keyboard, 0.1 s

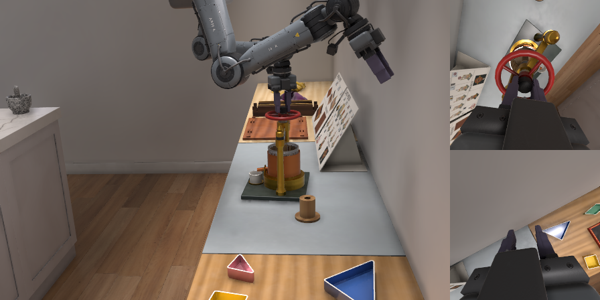R 400 242 1318, 49 84 -23, -43 0 -90, 43. L 188 442 1847, 0 100 -1, -98 0 -21, 28. Base. Camera 758, -2 30 95, 100 5 0

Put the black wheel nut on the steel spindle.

L> e11 x28
